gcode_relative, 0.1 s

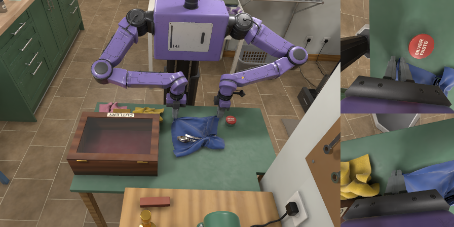R 321 -54 24, 9 -1 -100, 1 100 0, 2. L 307 181 25, 0 0 -100, 100 -1 0, 13. Base. Camera 1150 -117 931, -68 3 -73, 0 100 4

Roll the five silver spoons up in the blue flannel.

T1 G91 G1 X0.0 Y0.0 Z0.0 A0.0 B0.0 C0.0 S0.0
T2 G91 G1 X-1.3 Y0.6 Z8.1 A0.0 B0.0 C0.0 S26.6
